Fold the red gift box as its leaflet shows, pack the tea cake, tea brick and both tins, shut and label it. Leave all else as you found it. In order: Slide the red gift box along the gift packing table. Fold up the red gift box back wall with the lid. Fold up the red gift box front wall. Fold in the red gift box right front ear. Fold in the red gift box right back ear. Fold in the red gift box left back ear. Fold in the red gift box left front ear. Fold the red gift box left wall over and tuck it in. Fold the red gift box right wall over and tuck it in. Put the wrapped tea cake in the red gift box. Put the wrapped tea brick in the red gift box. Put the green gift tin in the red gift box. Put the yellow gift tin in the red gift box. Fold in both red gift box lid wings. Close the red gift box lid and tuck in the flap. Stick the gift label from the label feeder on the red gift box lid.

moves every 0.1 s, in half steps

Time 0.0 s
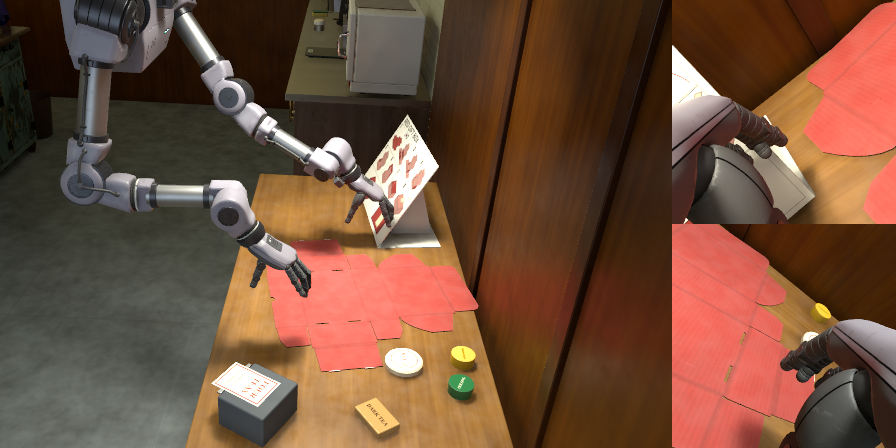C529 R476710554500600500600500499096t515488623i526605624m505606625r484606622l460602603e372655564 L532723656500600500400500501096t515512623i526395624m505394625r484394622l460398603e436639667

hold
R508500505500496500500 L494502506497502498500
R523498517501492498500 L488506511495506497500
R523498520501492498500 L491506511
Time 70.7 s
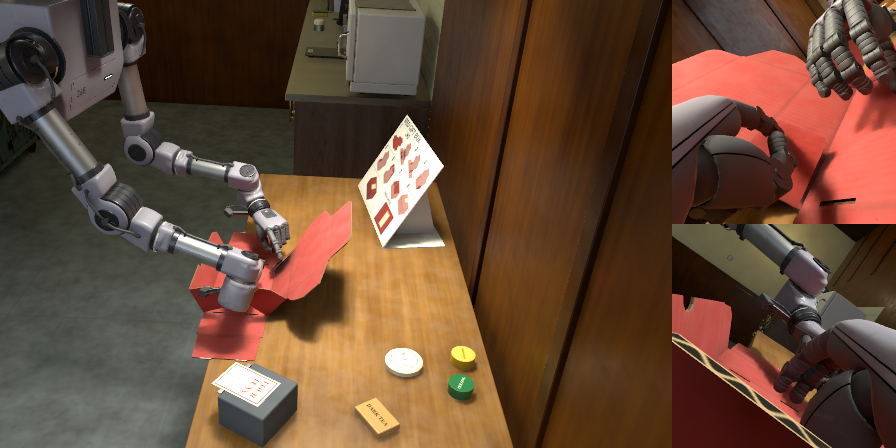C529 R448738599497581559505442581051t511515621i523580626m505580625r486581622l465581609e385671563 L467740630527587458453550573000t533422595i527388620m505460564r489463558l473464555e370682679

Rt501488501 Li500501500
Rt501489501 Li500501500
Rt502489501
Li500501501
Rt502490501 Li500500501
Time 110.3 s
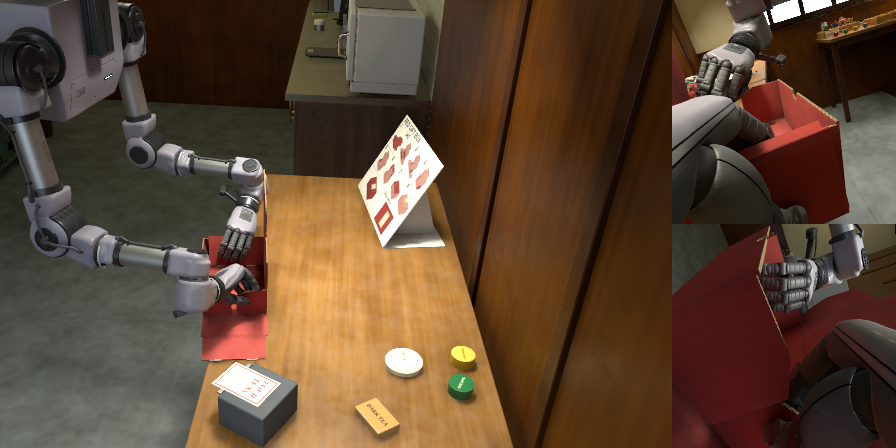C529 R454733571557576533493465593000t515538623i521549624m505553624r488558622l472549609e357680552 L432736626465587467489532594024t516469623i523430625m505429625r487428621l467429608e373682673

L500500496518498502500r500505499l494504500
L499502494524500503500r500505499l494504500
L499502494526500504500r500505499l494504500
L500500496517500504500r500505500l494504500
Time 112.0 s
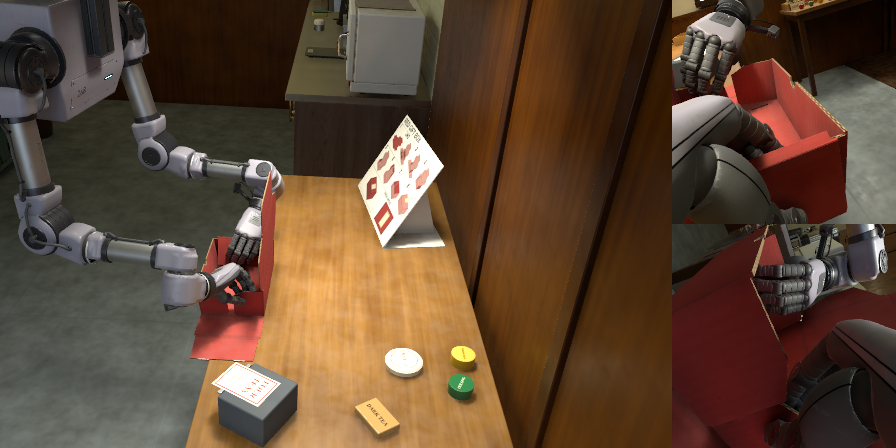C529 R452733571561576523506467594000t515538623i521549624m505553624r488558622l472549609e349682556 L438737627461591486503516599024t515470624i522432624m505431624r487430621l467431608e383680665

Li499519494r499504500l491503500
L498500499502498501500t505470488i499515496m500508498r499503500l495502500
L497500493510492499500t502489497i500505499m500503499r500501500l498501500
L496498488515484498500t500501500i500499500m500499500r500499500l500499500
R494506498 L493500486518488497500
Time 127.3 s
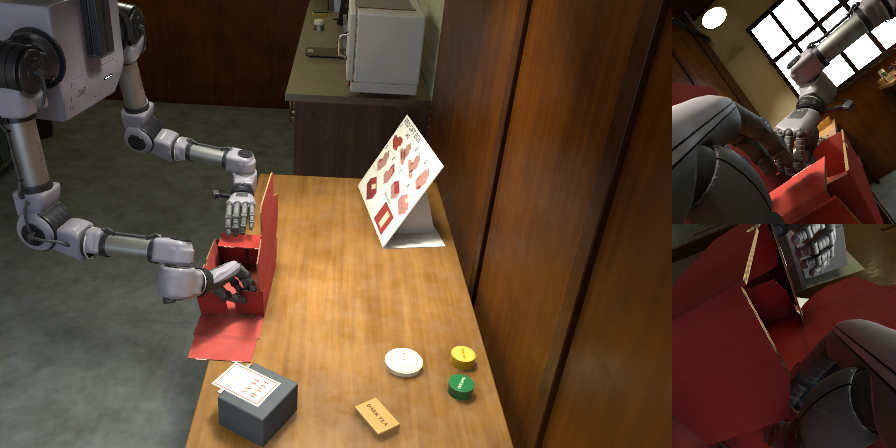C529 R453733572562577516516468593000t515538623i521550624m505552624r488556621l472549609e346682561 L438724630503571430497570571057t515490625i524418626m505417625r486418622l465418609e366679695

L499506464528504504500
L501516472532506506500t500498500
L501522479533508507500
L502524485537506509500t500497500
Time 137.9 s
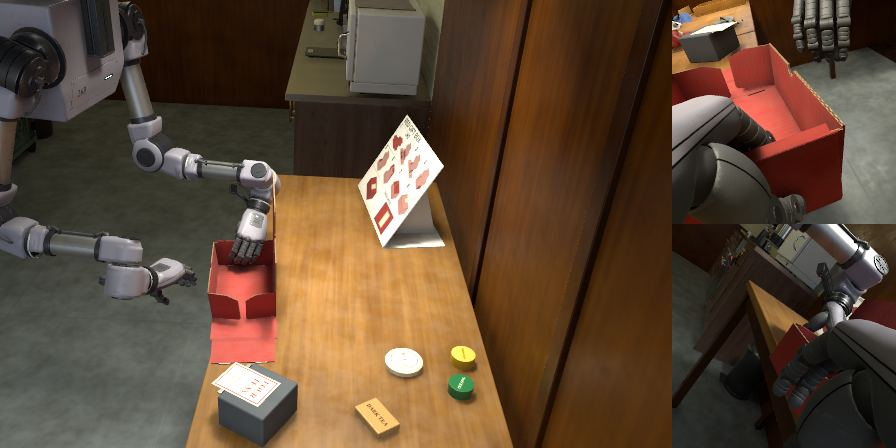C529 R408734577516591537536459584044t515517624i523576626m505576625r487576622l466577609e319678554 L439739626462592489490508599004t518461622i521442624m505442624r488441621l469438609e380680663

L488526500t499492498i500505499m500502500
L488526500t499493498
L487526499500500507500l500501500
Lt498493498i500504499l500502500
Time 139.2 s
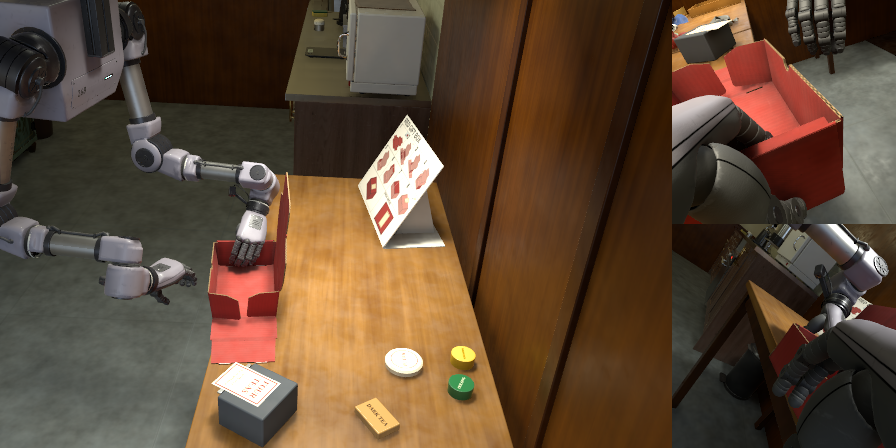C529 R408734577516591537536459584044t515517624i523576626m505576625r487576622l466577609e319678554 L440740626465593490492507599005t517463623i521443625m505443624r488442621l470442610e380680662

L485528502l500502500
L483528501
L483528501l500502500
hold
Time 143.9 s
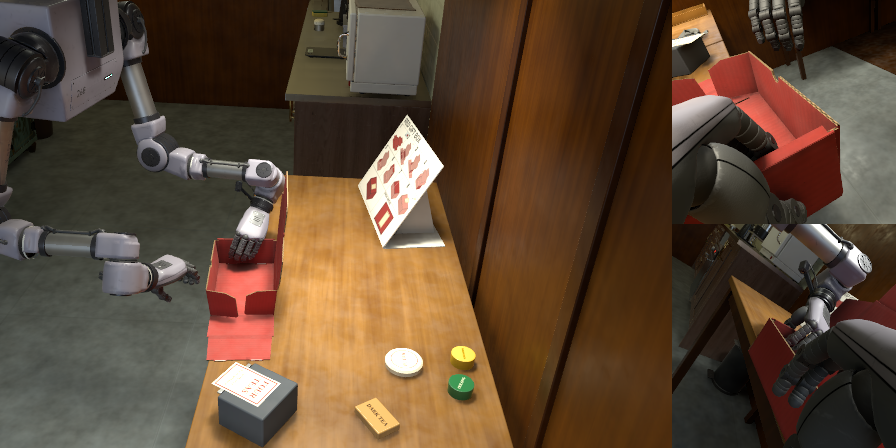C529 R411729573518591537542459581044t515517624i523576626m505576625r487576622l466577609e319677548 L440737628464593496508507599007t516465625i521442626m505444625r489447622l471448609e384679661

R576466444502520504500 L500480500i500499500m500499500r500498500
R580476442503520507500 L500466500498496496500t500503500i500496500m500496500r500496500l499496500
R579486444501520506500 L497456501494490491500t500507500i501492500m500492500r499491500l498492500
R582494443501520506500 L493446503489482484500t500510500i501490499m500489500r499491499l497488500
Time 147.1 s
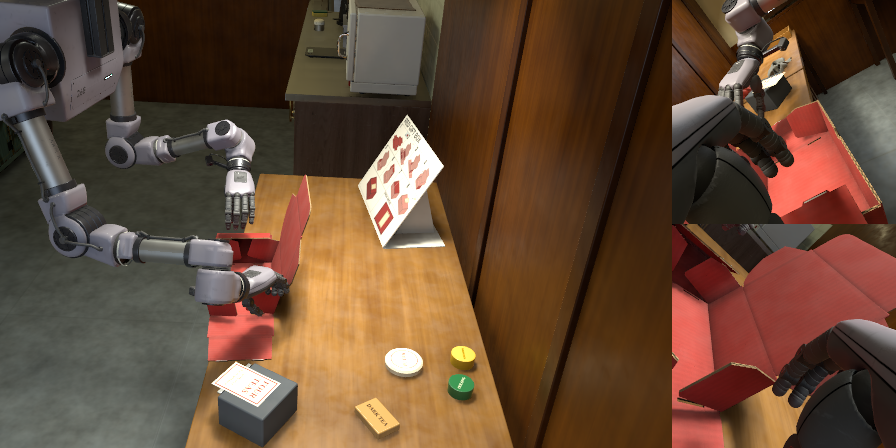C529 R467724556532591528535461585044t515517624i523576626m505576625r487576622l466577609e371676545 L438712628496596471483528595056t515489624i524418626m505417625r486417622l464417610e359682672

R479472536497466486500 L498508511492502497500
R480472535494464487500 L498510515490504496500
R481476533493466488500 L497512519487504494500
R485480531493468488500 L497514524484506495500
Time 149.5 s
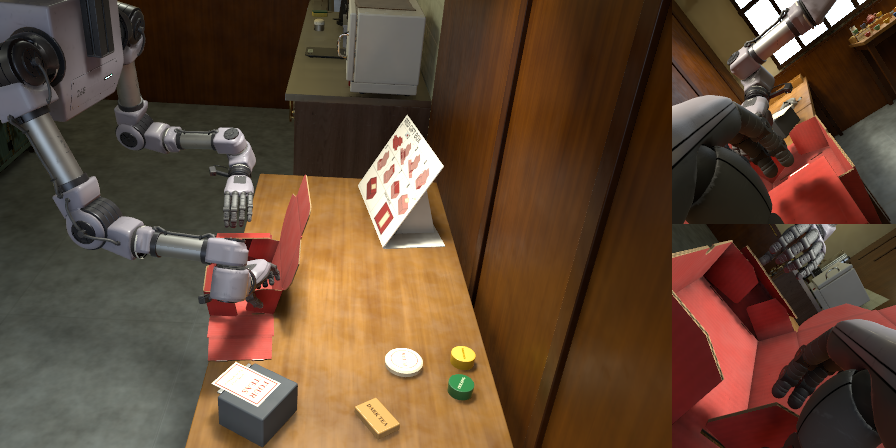C529 R463729570533588535496464593039t515520624i523573626m505573625r487573622l466573609e377674552 L436718637500587450493550586056t515489624i524418626m505417625r486417622l464417610e359678698

Rt500504500i499494500m500495500r501494500l501495500
Rt500504500i499494500m500495500r501494500l501495500
R502500501t500504500i499494500m500495500r501494500
R501500503t500504500i499494500m500495500r501494500l501496500
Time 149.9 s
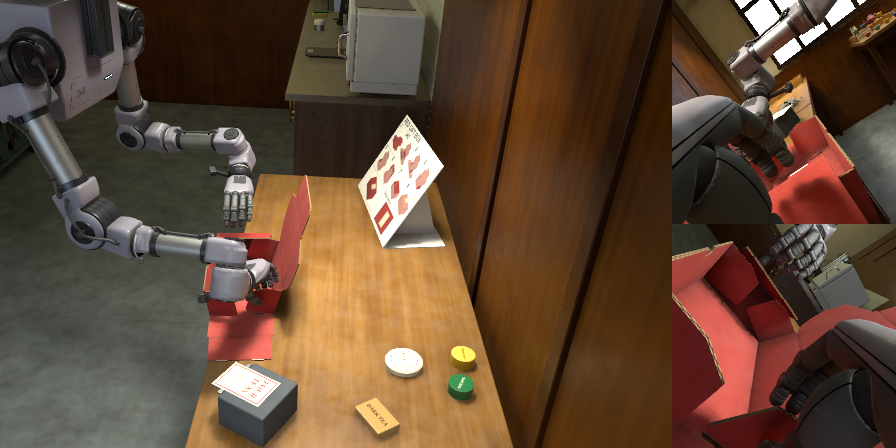C529 R462729570533588535496464593029t515524624i522567626m505568625r487567622l468568609e377675552 L436718637500587450493550586056t515489624i524418626m505417625r486417622l464417610e359678698

Rt500505500i499494500m500495500r501494500l501496500
R498500503t500505500i499493500m500495500r501494499
Rt500505500i499493499m500495500r501494499l501496500
R501500503t500505500i499493499m500495500r501494500
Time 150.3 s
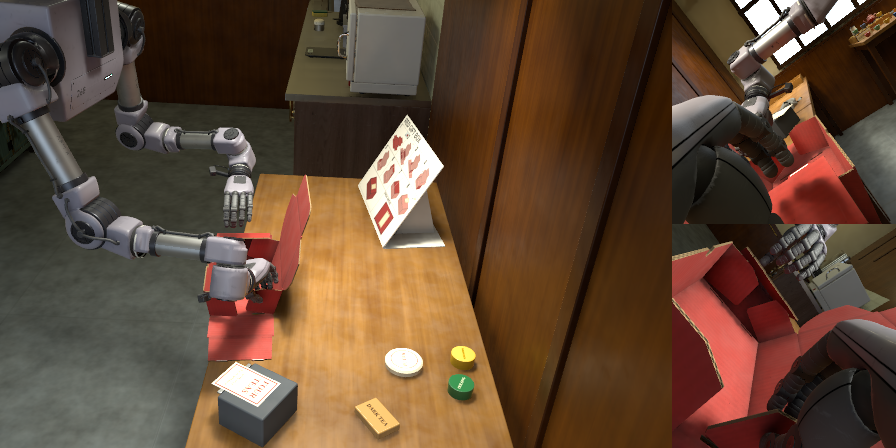C529 R462729571533588535496464593016t515529624i521559626m505562625r488559622l469563609e376675553 L436718637500587450493550586056t515489624i524418626m505417625r486417622l464417610e359678698

R501500503t500505500i499494500m500495500l501497500
Rt500501500m500495500r500501500l501497500
Rt500499500i500497500m500495500r500501499l501497500
Rm500495500l501497500
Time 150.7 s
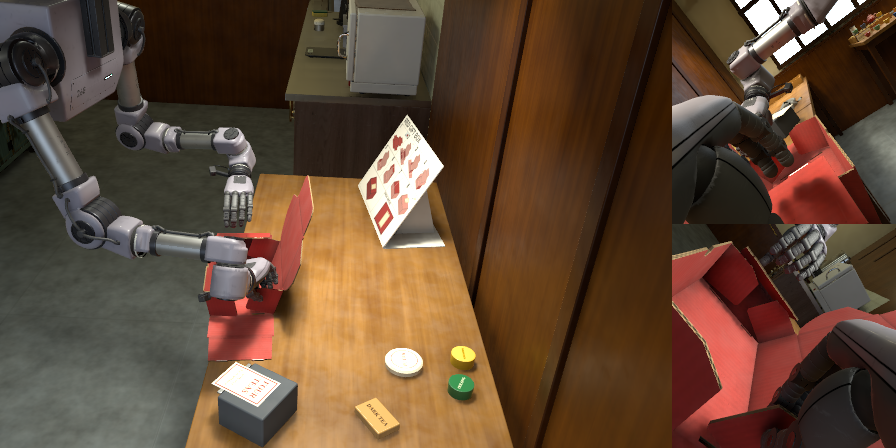C529 R462729572533588535496464593007t515532625i521552626m505556625r488557622l469559609e376675553 L436718637500587450493550586056t515489624i524418626m505417625r486417622l464417610e359678698

Rt500503499i500498499m500500499r500499500l501496500
Rt501515496i499493497m500498498r500499499l501494500
Rt503526491i499487495m500496498r500497499l502492500
Rt504530487i499484493m500493497r500495498
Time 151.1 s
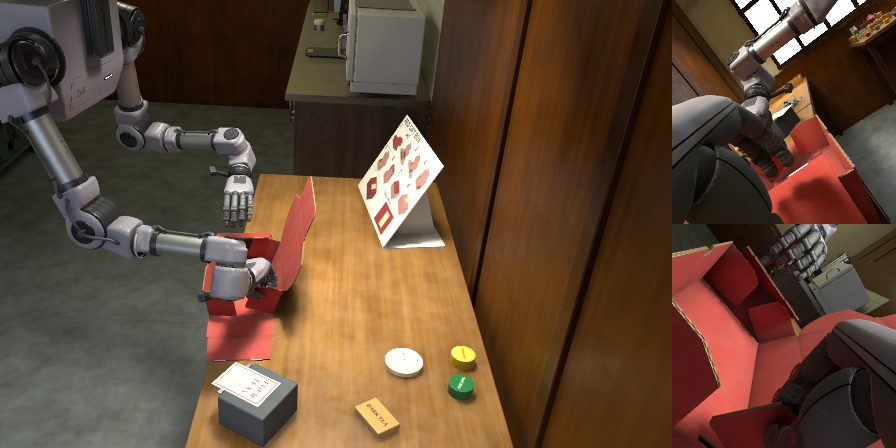C529 R462729572533588535496464593000t515537624i521549625m505553624r488557621l471553609e376675553 L436718637500587450493550586056t515489624i524418626m505417625r486417622l464417610e359678698

Rm500492496l501496500
Ri499482492m500492496
Rm500492496
R494502501500500496500
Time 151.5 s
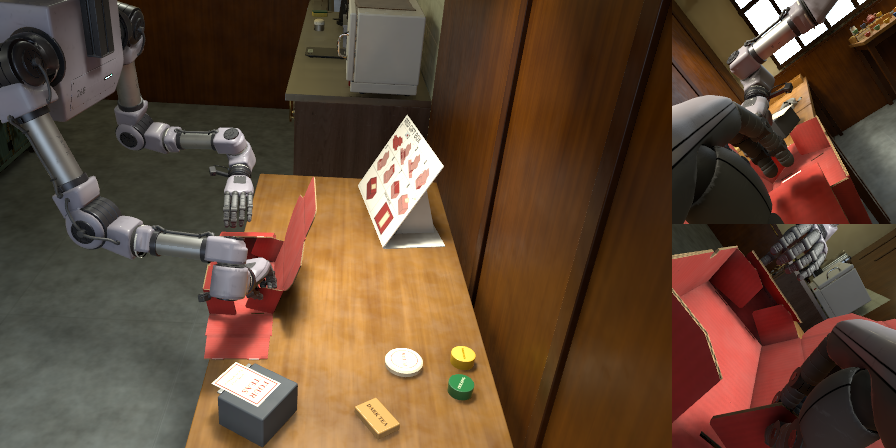C529 R462729571533588535496465593000t514537624i520548625m505552624r488557622l472549609e376675553 L436718637500587450493550586056t515489624i524418626m505417625r486417622l464417610e359678698

R488506500501500491500t505528487i499484492
R485510498502500489500
R488510497501500487500
R487512499501500487500
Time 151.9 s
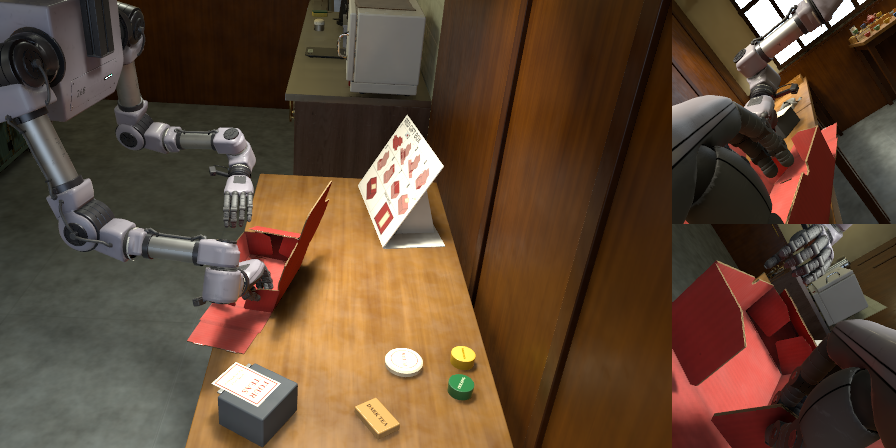C529 R460730571539585535493465593000t514537623i521548625m505552624r488556621l472549609e372676553 L436718637500587450493550586056t515489624i524418626m505417625r486417622l464417610e359678698

R486514500502500489500
R487514499502500489500
R487514499502502489500
R484514499500504493500
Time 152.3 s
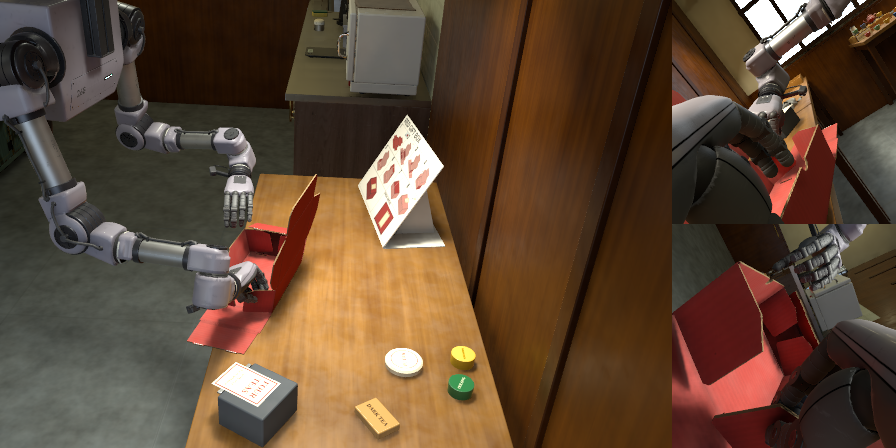C529 R458731571547581536490464593000t514537623i520548625m505552624r488556621l472549609e367678552 L437718637500587450493550586056t515489624i524418626m505417625r486417622l464417610e359678698

R479512499499508497500
R477506499500510500500
R473504497502512501500
R477504499502510501500
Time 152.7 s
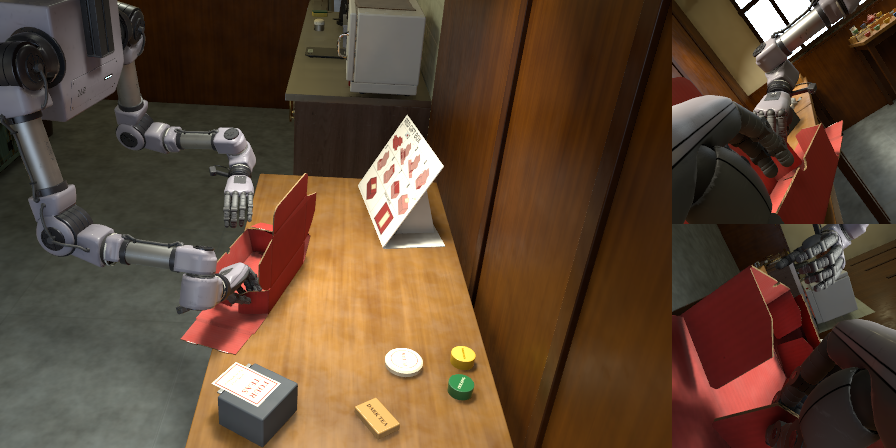C529 R455732571550580533494465593000t514537623i521548625m505552624r488556621l472549609e359680552 L437718637500587450493550586056t515489624i524418626m505417625r486417622l464417610e359678698

R483504501502508501500
R488504500
R490504501499504502500t507528487i499482491r500497499
R493502500499502502500
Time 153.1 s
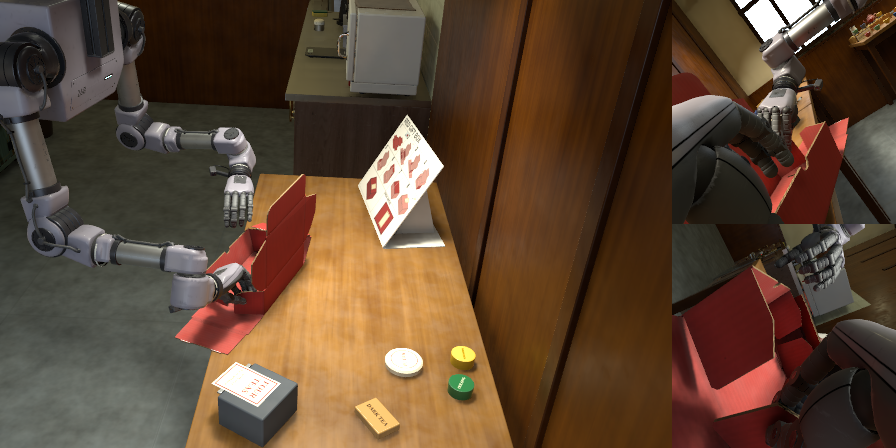C529 R452732570553579531499465594000t514537623i521548625m505552624r488556621l472549609e355681553 L437718637500587450493550586056t515489624i524418626m505417625r486417622l464417610e359678698

hold
R498504499
hold
L500498500
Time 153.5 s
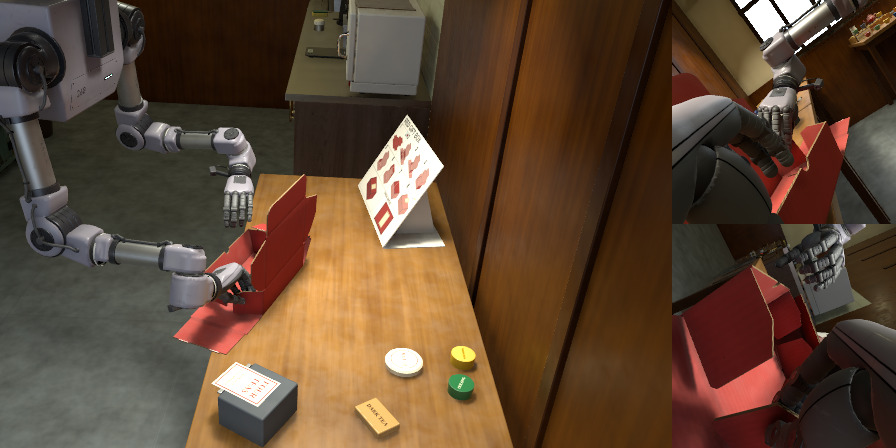C529 R452732570553579530499465594000t514537624i521548625m505552624r488556621l472549609e354681553 L436718637500587450493550586056t515489624i524418626m505417625r486417622l464417610e359678698

R498504499501496503500 L500490500
R498504496501492503500 L500482500
R500504493502486501500 L500482500
R500504488502478501500 L497486501
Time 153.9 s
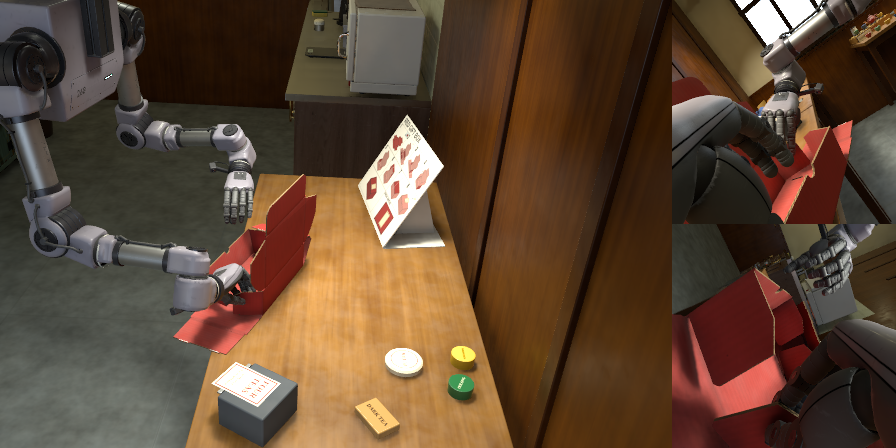C529 R451732570550579535492464593000t514537624i521548625m505552624r488556621l472549609e357680551 L437715637501587450493550586056t515489624i524418626m505417625r486417622l464417610e359678699

R501504487501474503500 L498492499
R502504485499472502500
R503502488499474502500 L500500500
R502502489499478502500
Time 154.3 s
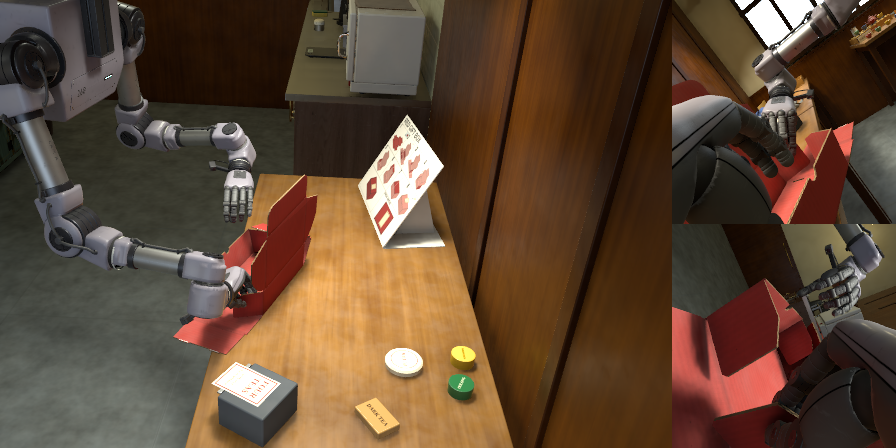C529 R452732567543580543475465590000t514537624i521548625m505552624r488556621l472549609e367677548 L437714637501587450493550586056t515489624i524418626m505417625r486417622l464417610e359678699

R500504496497484501500
R497506498495488497500
R494506501493492493500
R493506503494496491500
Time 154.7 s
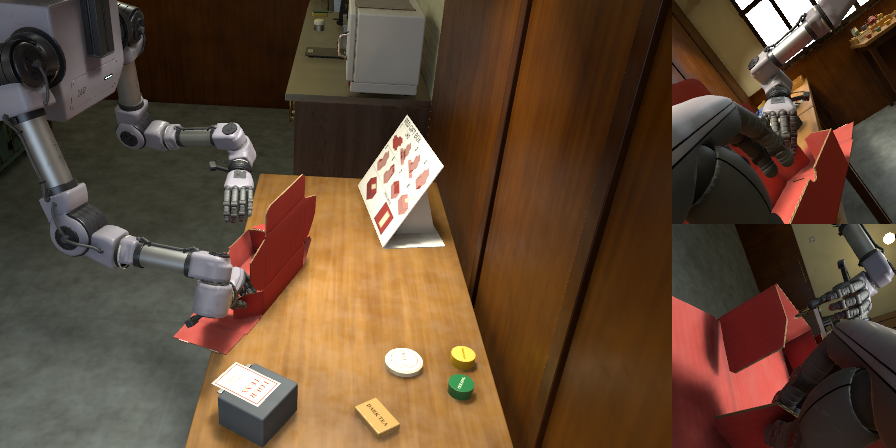C529 R452732567543579543466470589000t514537624i521549625m505552624r489555621l472549609e370676548 L437714637500587450493550586056t515489624i524418626m505417625r486417622l464417610e359678699

R493508503495498492500
R493508503496498495500
R494506501497500498500
Rt507528488i498481491r500499500
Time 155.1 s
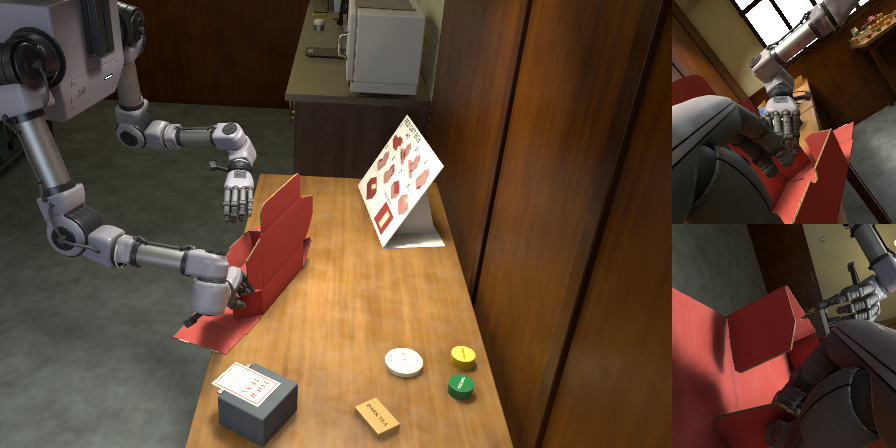C529 R451733567546579541465473590000t514537623i521549625m505552624r488555621l472549609e368677549 L437714637500587450493550586056t515489624i524418626m505417625r486417622l464417610e359678699

hold
hold
R497506505499508502500
R494506510499516502500
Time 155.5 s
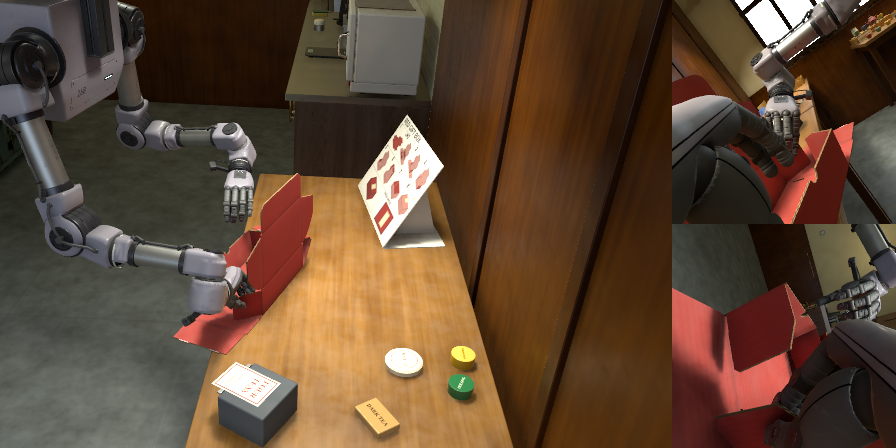C529 R451733567548579539468474591000t514537624i520548625m505552624r488555621l472549609e366678549 L437714637500587450493550586056t515489624i524418626m505417625r486417622l464417610e359678699

R493506519497526501500
R492506523497534501500
R494506525498536499500
R496506526500538500500
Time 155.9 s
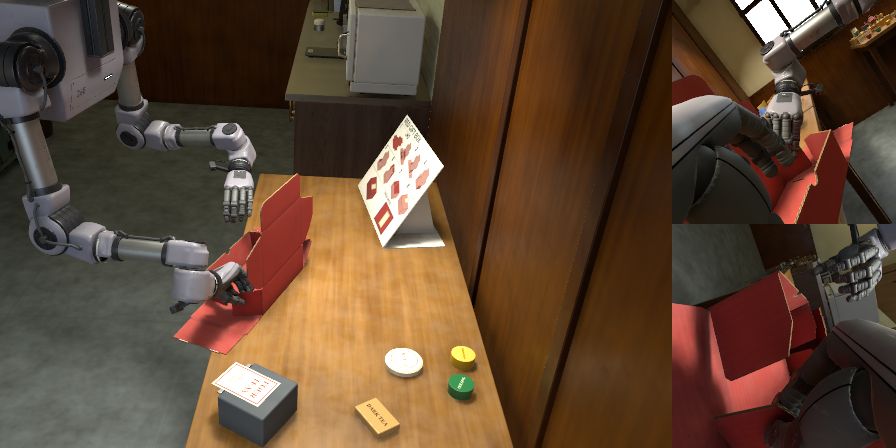C529 R451733570555579527487476596000t514537624i520548625m505551624r488555621l472549609e355681555 L437714637500587450493550586056t515489624i524418626m505417625r486417622l464417610e359678699

R498508525500538500500
R500508526500538500500
R501506524499538502500
R504506524499538502500
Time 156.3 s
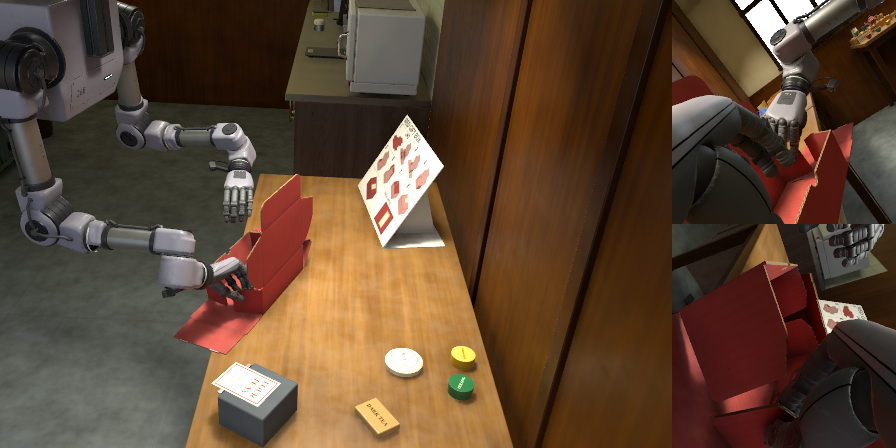C529 R451733575561579508518477596000t515537624i520548625m505551624r489555621l472549609e346682567 L436714637500587450493550586056t515489624i524418626m505417625r486417622l464417610e359678699

R506506520500534500500
R505506515500526500500
R504506509502514501500
hold
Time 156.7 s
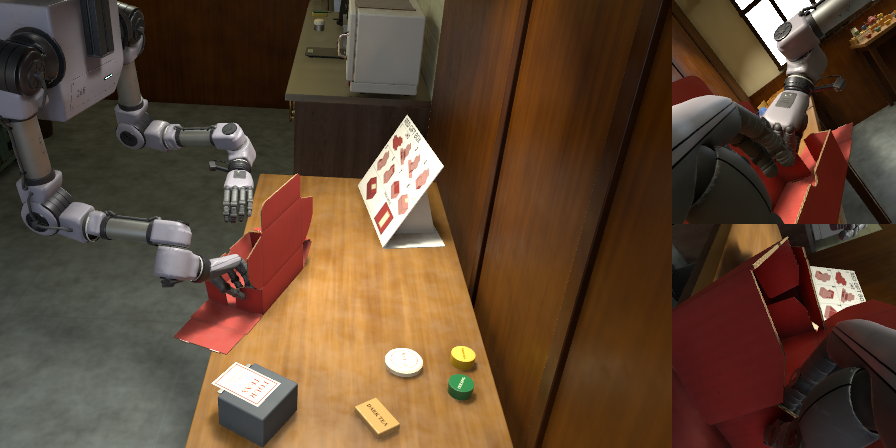C529 R452733577561579498532477592000t515537624i520548625m505551624r489555621l472549609e342681576 L436714637500587450493550586056t515489624i524418626m505417625r486417622l464417610e359678699

hold
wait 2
B500501499
B500502497
R502506501500498500500 B500504495
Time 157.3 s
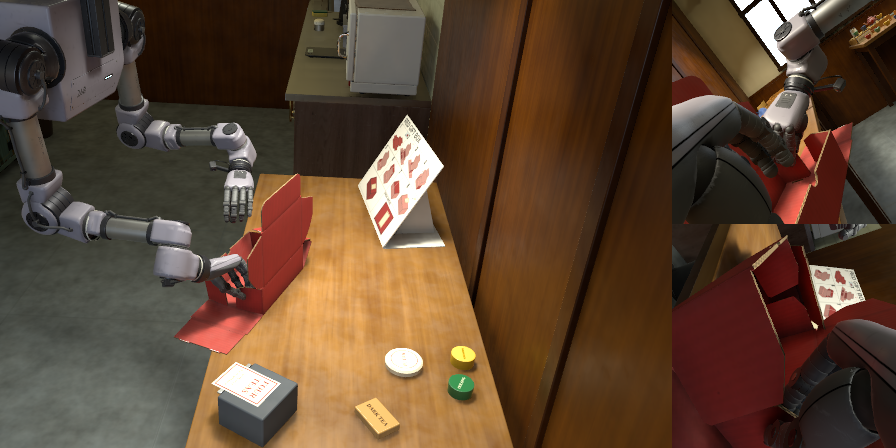C529 R452733577561579498532477592000t515537624i520548625m505551624r489555621l472549609e342681577 L437714637500587450493550586056t515489624i524418626m505417625r486417622l464417610e359678700

R502506501499496502500 B500505493
R502506501501496503500 B500507491
R502506501502494501500 B501509488
R503506502502494501500 B501510487
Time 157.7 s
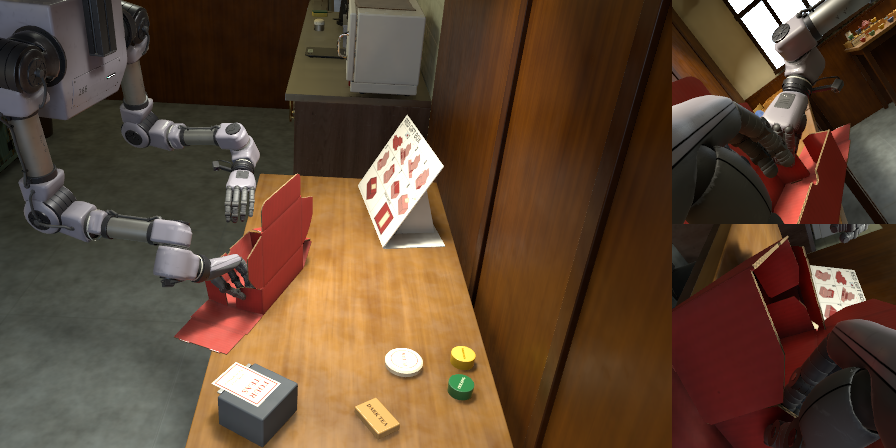C529 R452733577561579498532477592000t515537624i520548625m505551624r489555621l472549609e343681579 L438714638499587450495550587056t515489624i524418626m505417625r486417622l464417610e362678702

R504506500500494500500t508528487i498481490m500494498 B500511485
R504506500500494500500 B500512484
R504506500502492501500 B501513482
R504506500501492503500 B501515481
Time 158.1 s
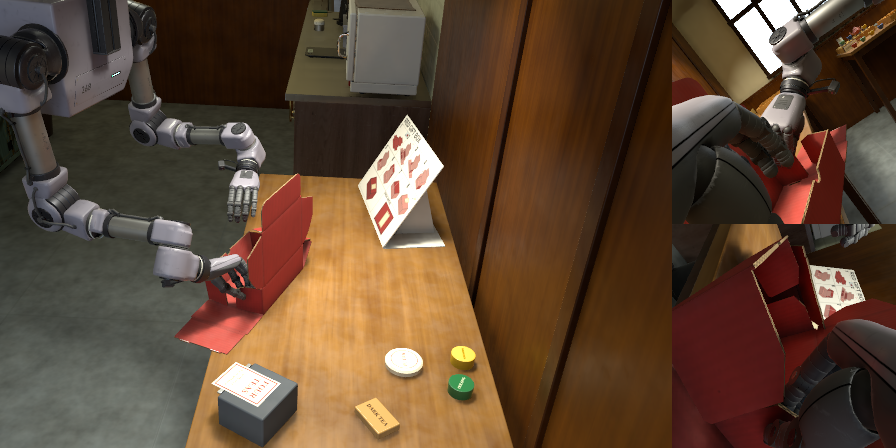C529 R452733576561579498532477592000t515538624i521549625m505552625r488555621l472549609e344682581 L440714638496587450500550587056t515489624i524418626m505417625r486417622l464417610e367678706

R504506500501492503500 B501515480
R504506500500492500500 B501516479
R506506499500490500500 B501517478
R506506499502490501500 B501517478
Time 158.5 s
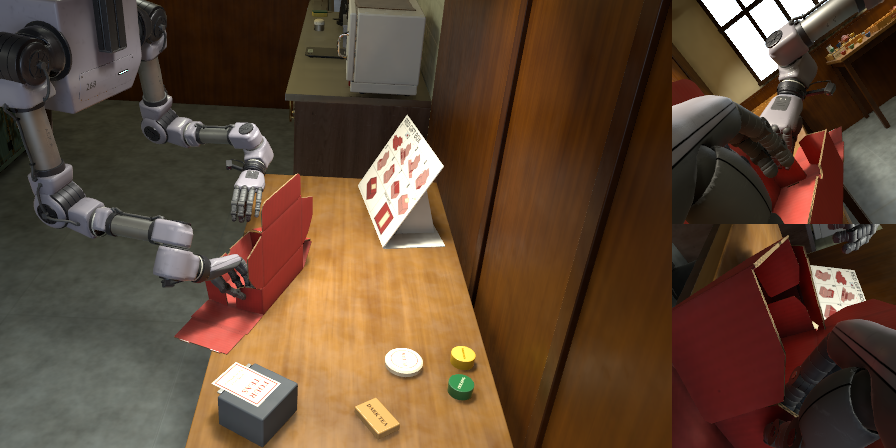C529 R452733577562579498532477592000t515538624i521549625m505552625r488555621l472549609e345682586 L442714639493587450505550587056t515489624i524418626m505417625r486417622l464417610e374678711

R506506499501490503500 B501516478
R506506499501492503500 B501516477
R506506499502492501500 B500517478
R506506499500492500500 B500517478
